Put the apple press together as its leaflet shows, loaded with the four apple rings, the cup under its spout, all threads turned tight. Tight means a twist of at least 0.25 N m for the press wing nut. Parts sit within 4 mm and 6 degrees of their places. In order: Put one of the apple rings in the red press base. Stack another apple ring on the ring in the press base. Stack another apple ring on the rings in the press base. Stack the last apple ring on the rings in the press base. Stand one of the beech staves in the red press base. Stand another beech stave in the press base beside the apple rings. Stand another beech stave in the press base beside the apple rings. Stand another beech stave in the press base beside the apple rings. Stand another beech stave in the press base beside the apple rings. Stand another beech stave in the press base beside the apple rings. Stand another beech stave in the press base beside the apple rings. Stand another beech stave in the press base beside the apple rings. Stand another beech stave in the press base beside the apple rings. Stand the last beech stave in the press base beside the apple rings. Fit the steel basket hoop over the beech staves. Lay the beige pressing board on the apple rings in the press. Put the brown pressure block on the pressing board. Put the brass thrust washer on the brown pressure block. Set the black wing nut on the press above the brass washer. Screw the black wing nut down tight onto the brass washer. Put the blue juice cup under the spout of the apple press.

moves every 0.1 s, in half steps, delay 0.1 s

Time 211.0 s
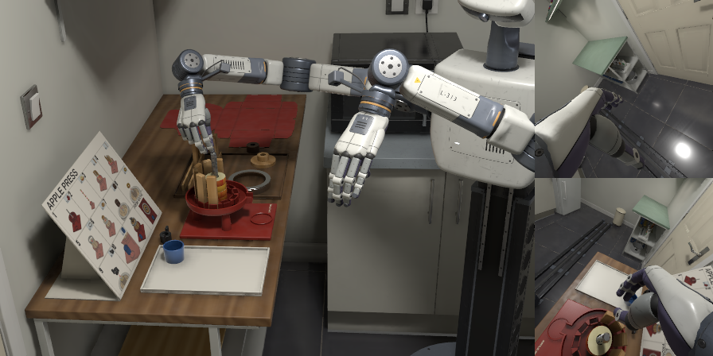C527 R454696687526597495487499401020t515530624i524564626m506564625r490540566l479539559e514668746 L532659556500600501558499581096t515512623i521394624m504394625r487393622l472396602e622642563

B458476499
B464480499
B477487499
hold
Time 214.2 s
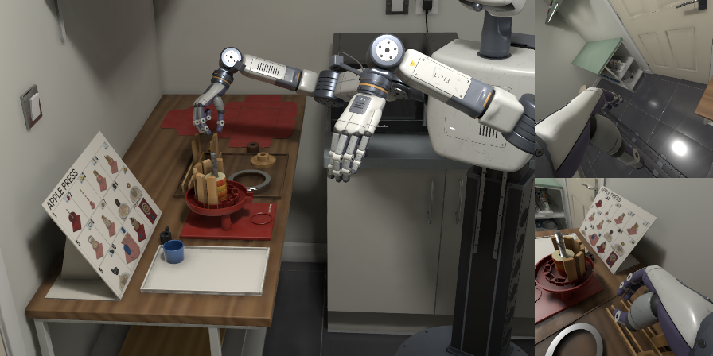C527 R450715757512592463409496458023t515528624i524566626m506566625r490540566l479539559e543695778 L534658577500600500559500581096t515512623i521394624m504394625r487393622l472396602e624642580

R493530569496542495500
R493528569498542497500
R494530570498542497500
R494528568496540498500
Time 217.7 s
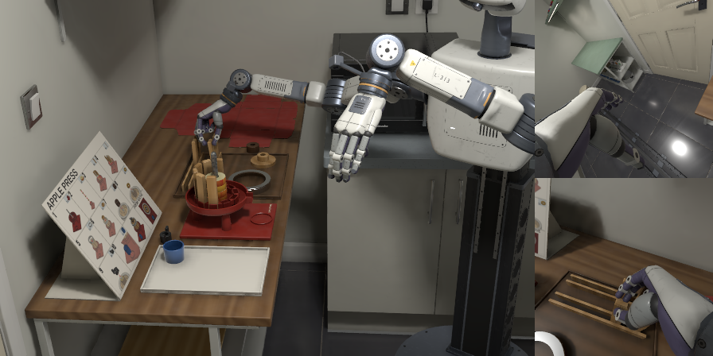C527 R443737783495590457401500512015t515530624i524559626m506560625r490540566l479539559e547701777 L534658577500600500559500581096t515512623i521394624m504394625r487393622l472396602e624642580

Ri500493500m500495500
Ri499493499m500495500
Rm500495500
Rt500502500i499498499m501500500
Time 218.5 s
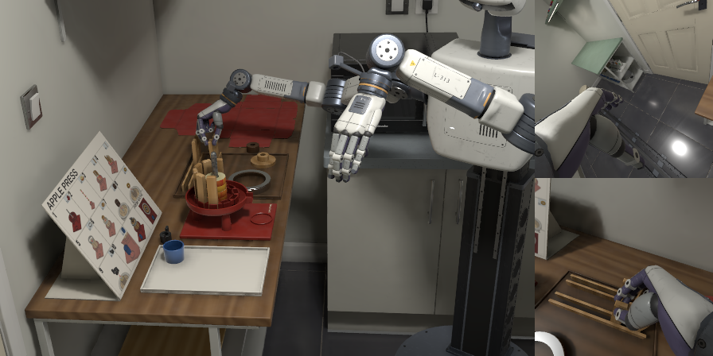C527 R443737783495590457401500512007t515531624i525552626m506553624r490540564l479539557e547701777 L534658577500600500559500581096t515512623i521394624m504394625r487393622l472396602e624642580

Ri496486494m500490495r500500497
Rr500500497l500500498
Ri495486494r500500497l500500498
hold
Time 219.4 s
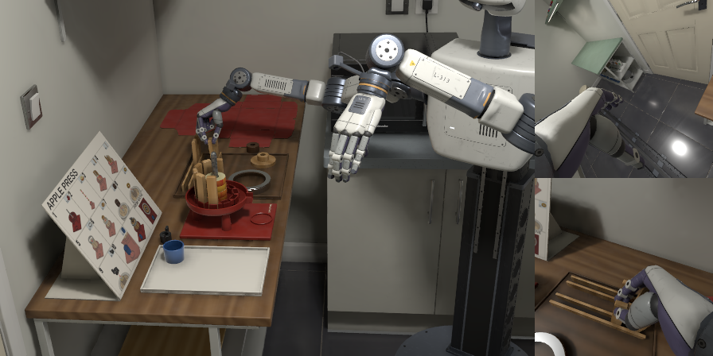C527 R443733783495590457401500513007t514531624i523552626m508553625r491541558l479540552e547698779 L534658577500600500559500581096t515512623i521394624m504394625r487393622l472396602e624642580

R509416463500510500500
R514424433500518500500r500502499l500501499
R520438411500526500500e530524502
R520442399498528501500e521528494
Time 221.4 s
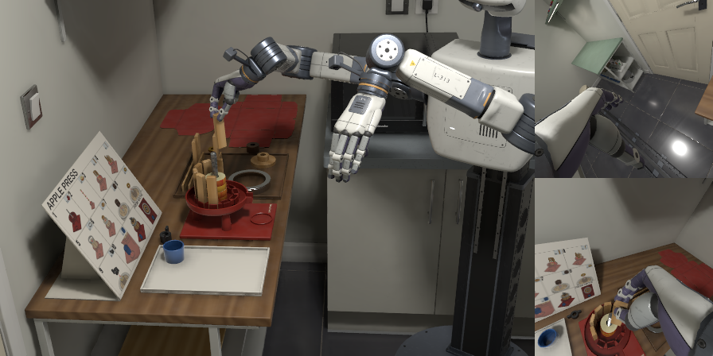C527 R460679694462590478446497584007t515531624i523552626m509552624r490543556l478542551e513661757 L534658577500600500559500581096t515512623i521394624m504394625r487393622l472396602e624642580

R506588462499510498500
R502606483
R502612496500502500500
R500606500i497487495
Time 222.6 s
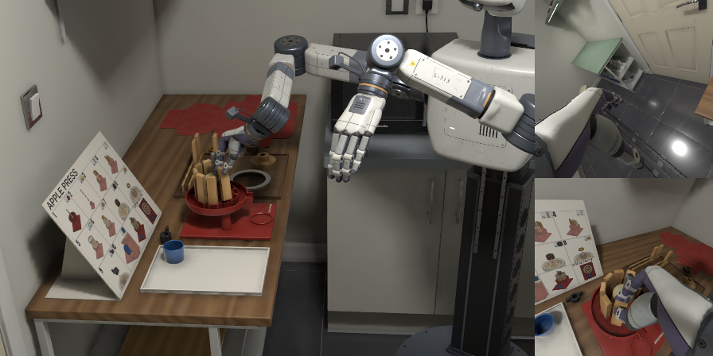C527 R461713687461590481452498588007t515531624i523552626m504552624r490543556l478542551e510659753 L534658577500600500559500581096t515512623i521394624m504394625r487393622l472396602e624642580

R502502499502502506500m503494497
R502504499506504511500
R502508499505502509500t502526490i497489495m501492496
R502510499t502525491m499489495
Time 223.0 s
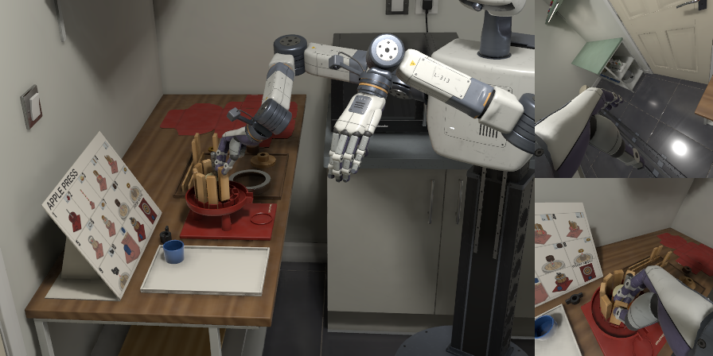C527 R461714687456588483454494588007t515531624i525552626m506554625r490543556l478542551e509657751 L534658577500600500559500581096t515512623i521394624m504394625r487393622l472396602e624642580

R500514500
R500516500
R500522500
R500530500e496488488
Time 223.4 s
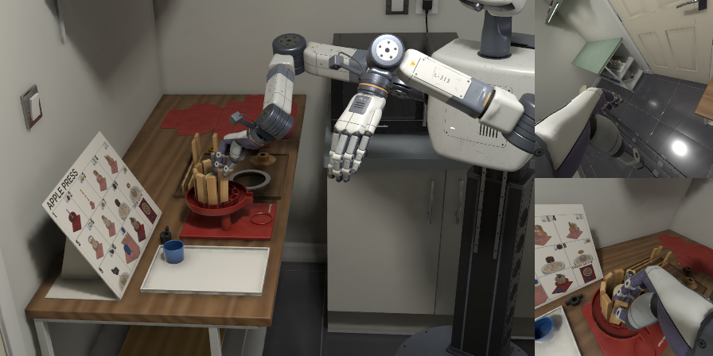C527 R461715687455588483453493588007t515531624i526552626m504553625r490543556l478542551e509657751 L534658577500600500559500581096t515512623i521394624m504394625r487393622l472396602e624642580

R497530502
hold
hold
hold
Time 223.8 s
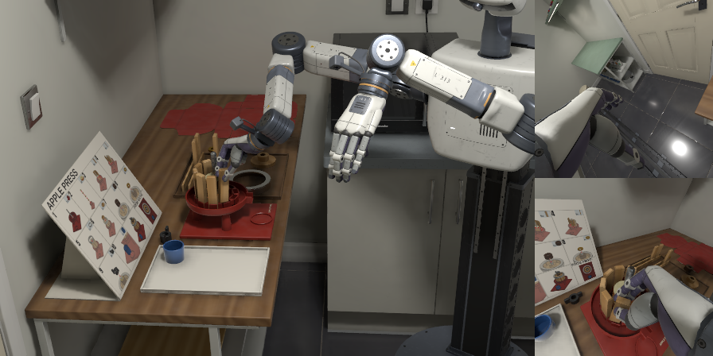C527 R461718687455588483453493588007t515532624i526553626m504554625r490543556l478542551e509656750 L534658577500600500559500581096t515512623i521394624m504394625r487393622l472396602e624642580

hold
R499496498
R497490500
R497490500
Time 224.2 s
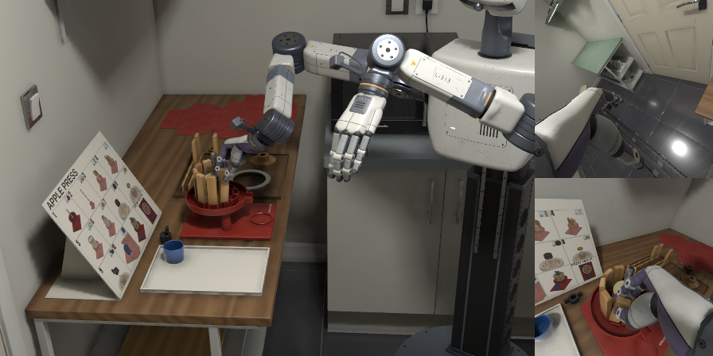C527 R461718687456588483453493588007t515532624i526553626m504554626r490543556l478542551e509656750 L534658577500600500559500581096t515512623i521394624m504394625r487393622l472396602e624642580

R501494502t502524491i495487495m501488493
hold
hold
hold
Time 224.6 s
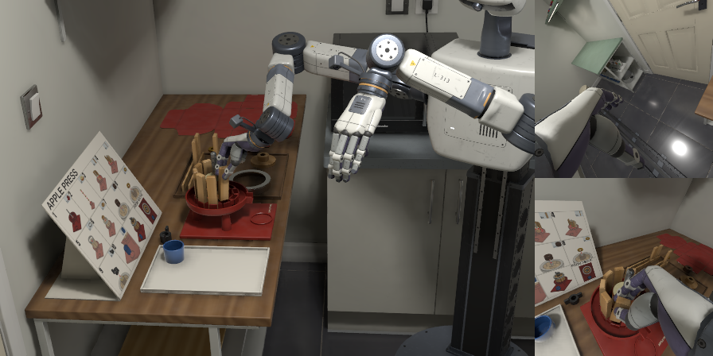C527 R461717687456588484453493588007t514532624i525552626m505554625r490543556l478542551e509656751 L534658577500600500559500581096t515512623i521394624m504394625r487393622l472396602e624642580

R499500498502502493500
R499500498506504488500
R500502497
R500508497
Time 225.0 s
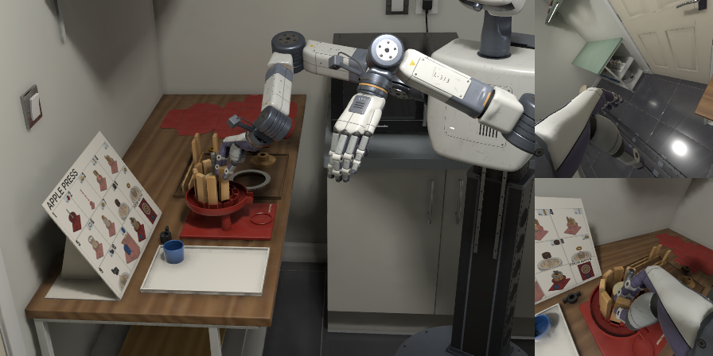C527 R461717687460591486454493589007t514532624i525552626m506554625r490543556l478542551e508654748 L534658577500600500559500581096t515512623i521394624m504394625r487393622l472396602e624642580

R500514500
R498516501499500498500
R500516500
R500512500
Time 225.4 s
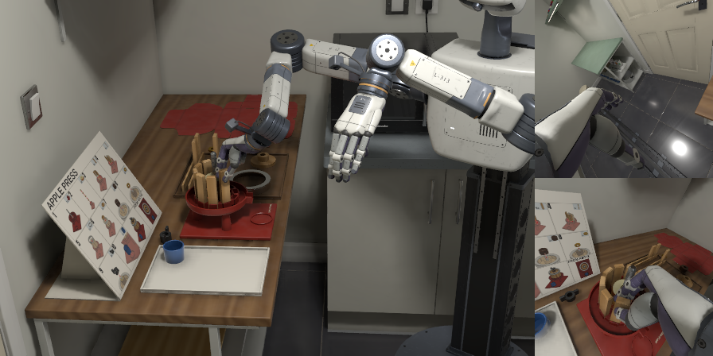C527 R461720687461591486455494589007t514532624i525552626m506554625r490543556l478542551e508654747 L534658577500600500559500581096t515512623i521394624m504394625r487393622l472396602e624642580

Ri495486494
hold
hold
Rt502518494i497489495m500491495
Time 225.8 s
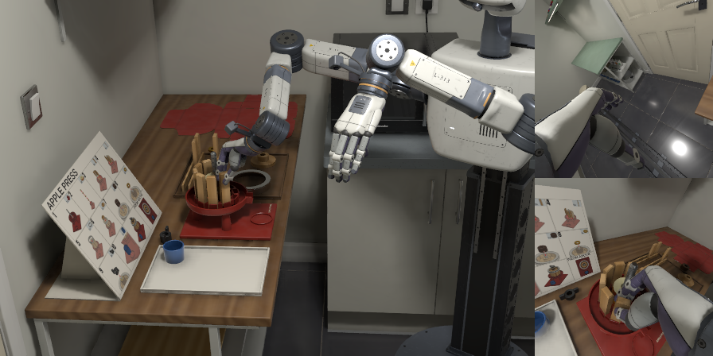C527 R461721687461591486455494589007t514532624i524553626m506554625r490543556l478542551e508654747 L534658577500600500559500581096t515512623i521394624m504394625r487393622l472396602e624642580

Rt501506499i500496499m500497499
Rt500499500i501501500m500501500
Rt500497500i500503500m499503500
Rt500496500i500508501m499505500
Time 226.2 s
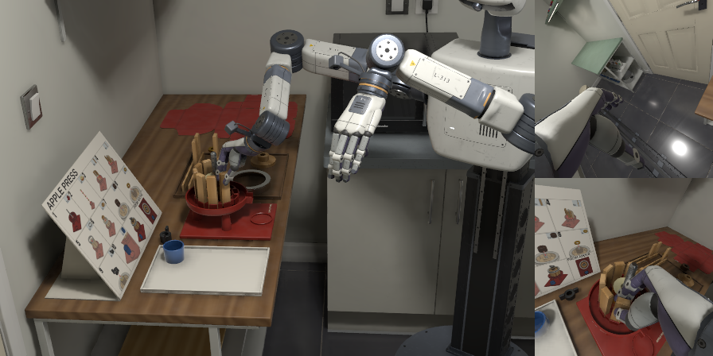C527 R461721687461591486455494589010t514530624i525553626m506555626r490543556l478542551e508654747 L534658577500600500559500581096t515512623i521394624m504394625r487393622l472396602e624642580

Rt501494500i500514500m500510500r500498504l500498504
Rt501497500i500510499m501508500r500499503l500499503
Rt501503500i499504498r500498507l501498506
Rm501501500r500499504
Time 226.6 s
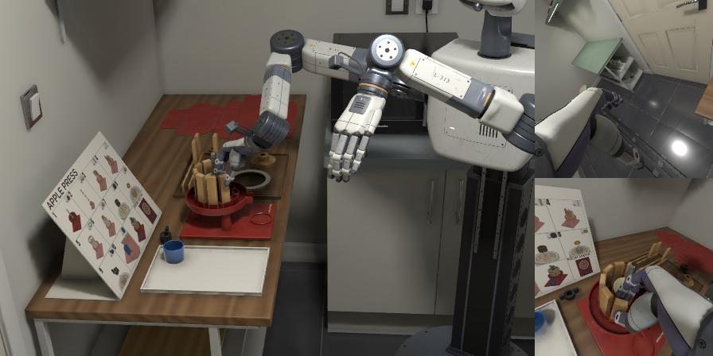C527 R461721687461591486455494589025t514525624i524565626m506564626r490542559l478540554e508654747 L534658577500600500559500581096t515512623i521394624m504394625r487393622l472396602e624642580

Ri500499500r500500504l500500503
R500498500r500500502l500500502
R500482500r500500502l500500502
R500462500
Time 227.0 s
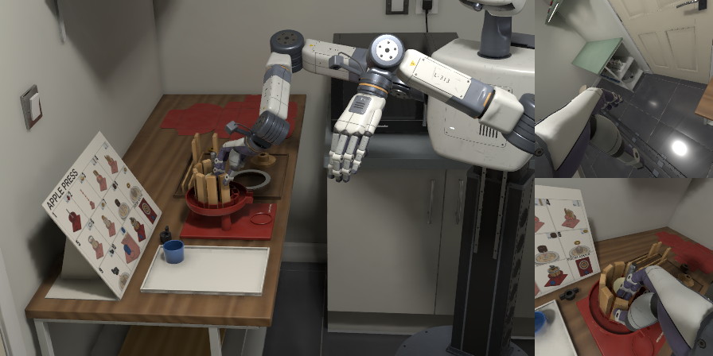C527 R461720687461591486455494589020t515530624i524564625m507564626r490541564l478540558e508654748 L534658577500600500559500581096t515512623i521394624m504394625r487393622l472396602e624642580

R502432499r500500502
R501410502r500499501
R497406510502498499500r500499501
R491416522502494499500t500498500i500502500m500502500
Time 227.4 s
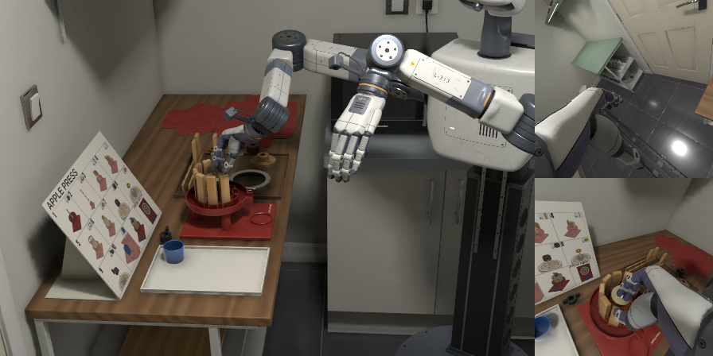C527 R461707687461591486454494589020t515530624i524564625m507564626r490541566l478539559e510654751 L534658577500600500559500581096t515512623i521394624m504394625r487393622l472396602e624642580

R483444551502486499500
R474472578503478498500i500501500
R469504600502472496500e567650570
R464522611505468496500e581638566
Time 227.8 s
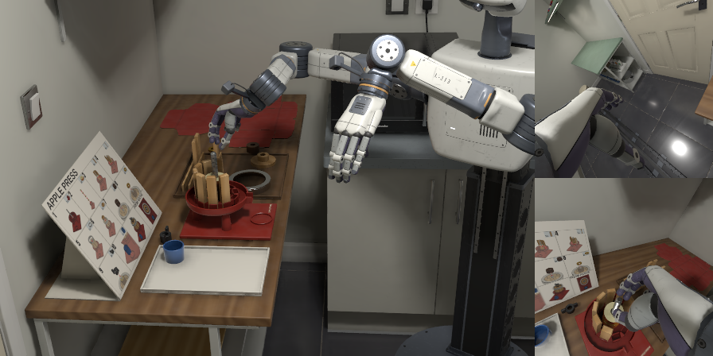C527 R458697698465592483445494583024t515528624i524566625m507566626r490540566l478539559e518674763 L534658577500600500559500581096t515512623i521394624m504394625r487393622l472396602e624642580

R464536617505468496500
R465538615506468498500
R464540614503468498500
R464540614503468498500e574550534
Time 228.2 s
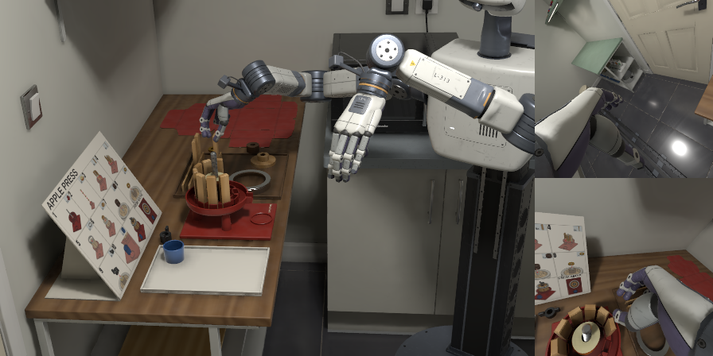C527 R451703719472594478428495569024t515528624i524565625m507566626r490540566l478539559e534694772 L534658577500600500559500581096t515512623i521394624m504394625r487393622l472396602e624642580

R464540614503468498500
R464540614505468496500
R464540614505468496500
R463540612503468498500
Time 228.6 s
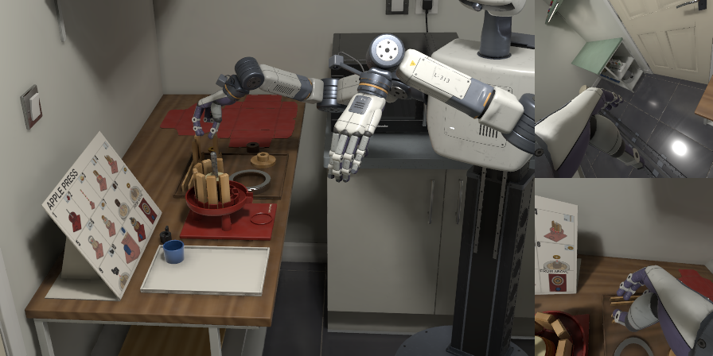C527 R444711741481595475414496551024t515528624i524565625m507566626r490540566l478539559e544700776 L534658577500600500559500581096t515512623i521394624m504394625r487393622l472396602e624642580

R464540611503468498500e514494512
R464540611503470498500
R463538612505470496500
R463538609503470498500
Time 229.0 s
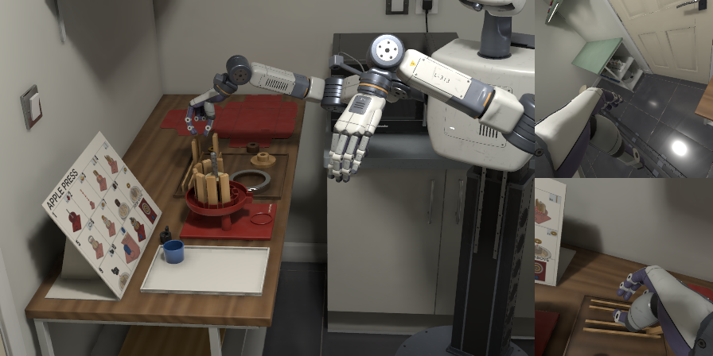C527 R438718763489596473405498532024t515528624i524565625m507566626r490540566l478539559e544698778 L534658577500600500559500581096t515512623i521394624m504394625r487393622l472396602e624642580

R466534600503470498500
R470532586503474498500
R479524561504482499500
R488518537503490500500
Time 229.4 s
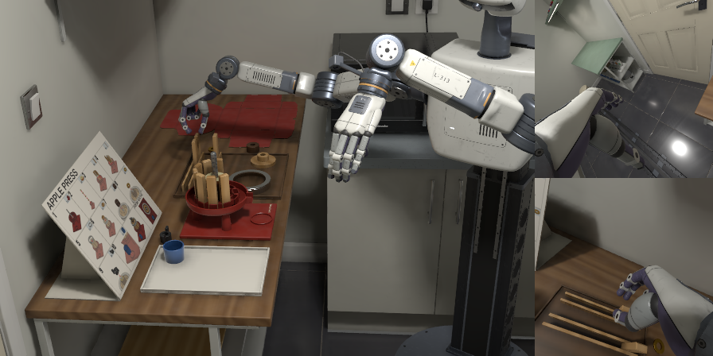C527 R432725781497596473401500513024t515528624i524565625m507566626r490540566l478539559e536692775 L534658577500600500559500581096t515512623i521394624m504394625r487393622l472396602e624642580

R495510516503496500500
hold
R498500501
hold
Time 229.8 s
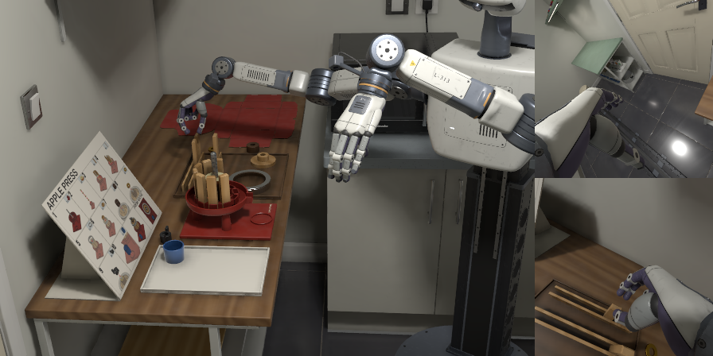C527 R431727785497597474400500510024t515528624i524565625m507566626r490540566l478539559e534691774 L534658577500600500559500581096t515512623i521394624m504394625r487393622l472396602e624642580

hold
R500512500
R500526500
R500540500
R500542500
